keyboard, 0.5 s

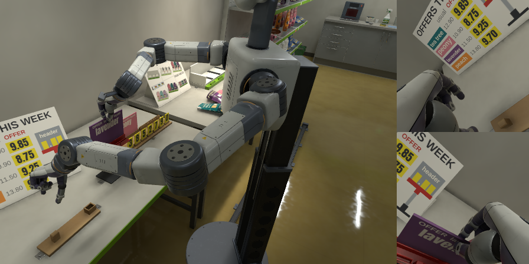R -321 561 976, -7 100 6, -82 -9 56, 0, tips 16 41 124, 17 55 125, 6 45 63, -10 43 56, -22 42 51. L -401 639 625, -14 97 -22, 88 2 -47, 32, tips 15 -14 124, 15 -79 125, 6 -43 74, -10 -40 66, -21 -39 60. Base. Camera 831, 4 52 85, 100 -8 0

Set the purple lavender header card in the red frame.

R> f18
